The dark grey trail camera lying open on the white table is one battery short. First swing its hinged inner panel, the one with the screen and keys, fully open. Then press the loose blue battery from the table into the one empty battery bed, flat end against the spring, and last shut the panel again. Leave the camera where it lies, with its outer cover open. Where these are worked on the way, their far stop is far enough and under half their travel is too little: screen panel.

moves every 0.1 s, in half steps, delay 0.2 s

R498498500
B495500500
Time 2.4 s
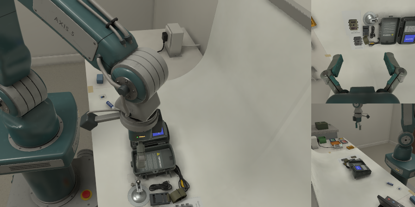C545 R499610325500600500482500598070

B481500500
B466501500
B459501500
R498496500 B464501500
B478500500
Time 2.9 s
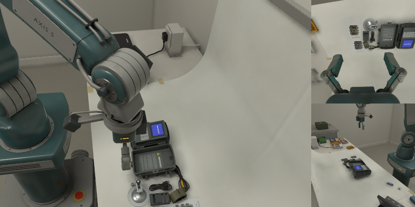C545 R489610324500600500482500598070

hold
hold
hold
hold
hold
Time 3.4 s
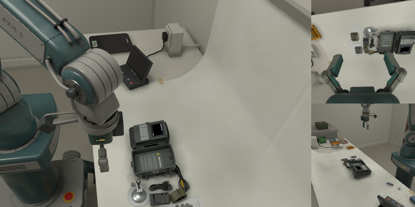C545 R481610323500600500482500598070

R501510522493502498500
R506526548484502496500
R512540571478502493500
R513550587473504492500
R513554596471506493500
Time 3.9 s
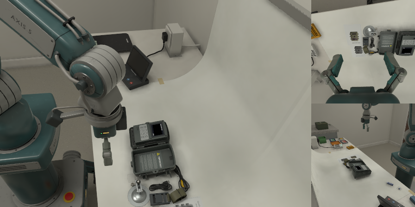C545 R482613328501600495483506598070

R514554598471504491500
R515554595471504491500
R513556596471506493500
R513556596471506493500
R513554596471506491500
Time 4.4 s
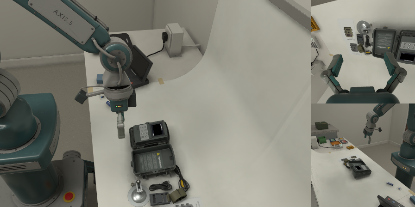C545 R487630355508593465489536593070

R515556595471506491500
R514554591473504492500
R512546580475504492500
R508538566480504493500
R507530552484504496500
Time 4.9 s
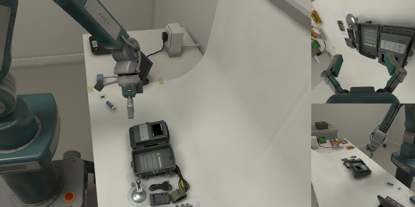C545 R491644379512580442495559581070

R505522538489502497500
R502510518
hold
R499496496
hold
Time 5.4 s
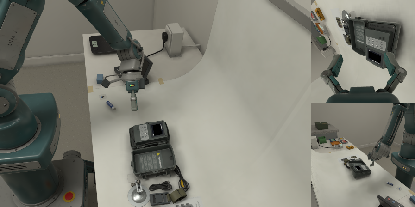C545 R493652392514571431500570572070

hold
hold
hold
R499494496
hold
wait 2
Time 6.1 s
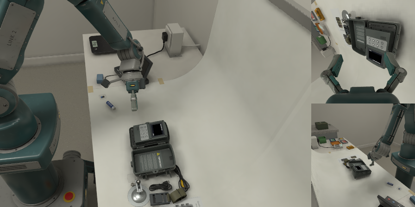C545 R493651392514571431500569572070

R511508501491494496500
R524520504481488490500
R535532508474480486500
R542538510469476485500
R538536503472480486500
R528530495481486490500
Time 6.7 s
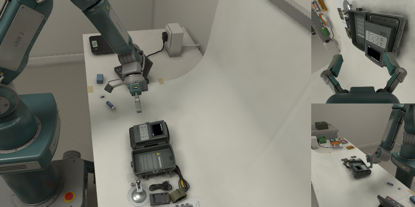C545 R498656393524561425499578563070

R516520488490492494500
R507512486
R501504489
hold
hold
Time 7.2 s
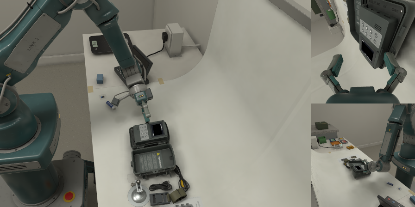C545 R505663392537546419499587549070

hold
R501498496
R502500491
R500500492
R500498494498498500500
R503496497495492512500
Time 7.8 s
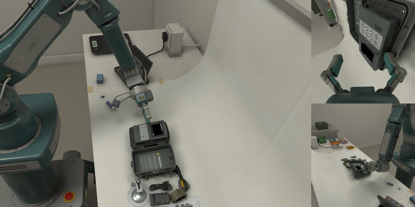C545 R505664391537547419499587550070

R506496500489486523500
R508496500486484528500
R509496502486482528500
R509498502487482530500
R507498502488486526500
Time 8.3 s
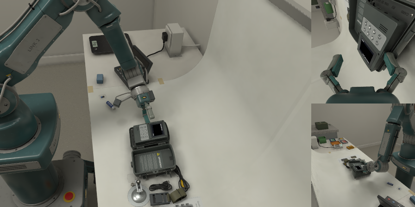C545 R507664391537546419482589543070

R497496497498502499500
R490494492507518471500
R485492491509524461500
R486492493504524460500
R490494494502516475500
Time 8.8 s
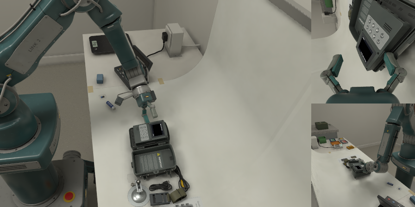C545 R507664391536545418475589538070

R495494495504506491500
hold
R499494496
R499492496502500501500
R499492496
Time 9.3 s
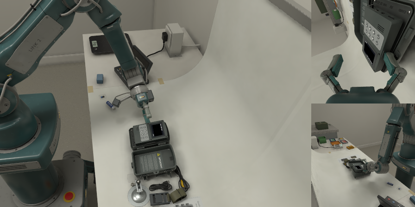C545 R505663391535541416498590543070

R499492496504498501500
R499492494506498500500
R498492492508498500500
R498494492511498501500
R499494494
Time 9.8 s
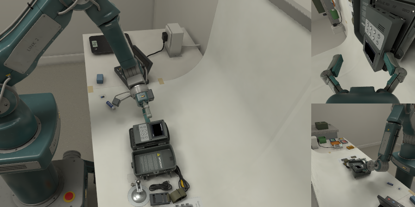C545 R505661390535544417496589546070

hold
hold
R499494496506500500500
R498492492511498501500
R498490490515496502500
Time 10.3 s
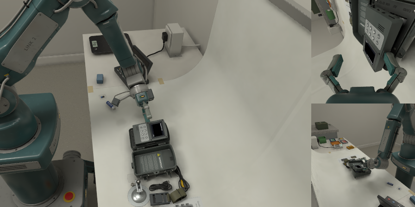C545 R505661389535549420495586550070

R499490488517496502500
R499488486519496503500
R499488486521496503500
R500488484523496502500
R500488484526496504500
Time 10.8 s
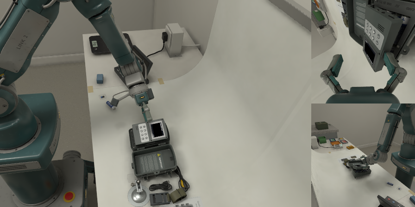C545 R505659387536561430491577563070

R499486480526496506500
R501486477528494505500
R501488477532494504500
R500490475534494506500
R501492473536494505500
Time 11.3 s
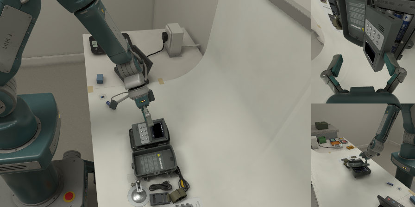C545 R505656382536578449485558580070

R501492473536494505500
R501492473532494506500
R502494477530494505500
R503496479526496504500
R501496481521496503500
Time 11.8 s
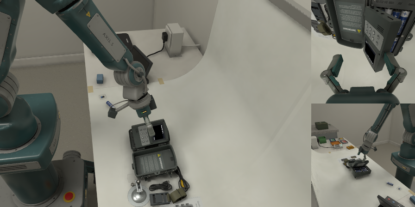C545 R506655376533591477478531592070

R502498483519496503500
R502500483519496503500
R502500483521496503500
R500502484521494503500
R500504482526494506500
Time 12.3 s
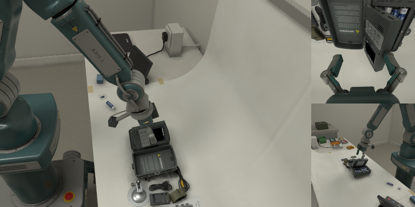C545 R507654371531595500474508596070

R503506479532494506500
R504508476534494506500
R503508479534492504500
R503508481532492504500
R504508483530494503500
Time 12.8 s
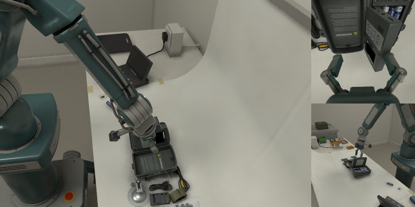C545 R508656366525592529469479593070

R503508487526496504500
R500506490519496503500
R499502494511498501500
hold
hold
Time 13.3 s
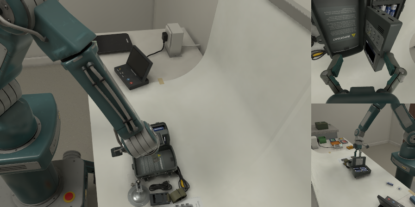C545 R509659362520584551466457584070

R498498500500500500500
R498496500
R494480501492502502500
R488458503483504504490
R483452508469504508500
R480460517455504511500
R477464524449502509493
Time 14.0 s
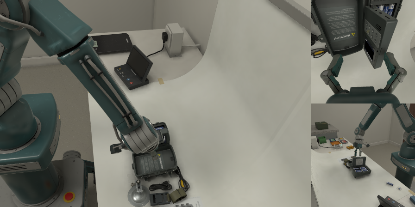C545 R508655362520587546468461587069

R468476545463474501500
R456490571483440496497
R450500580493422496500
R450506580497418497496
R451516578499418496500
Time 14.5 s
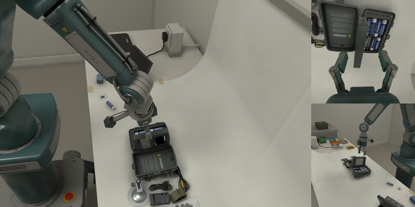C545 R500648373512598517452491587053

R453526576501418496497
R452532574503420497500
R452536574503420497496
R454536573503418497500
R454536573505418497496
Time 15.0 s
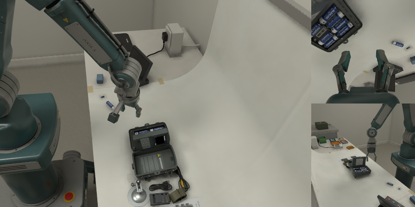C545 R487654394501598521404495529046

R452536574506420499500
R454536571506422499500
R462534563503430497500
R467530551503444497496
R477530532504466499500
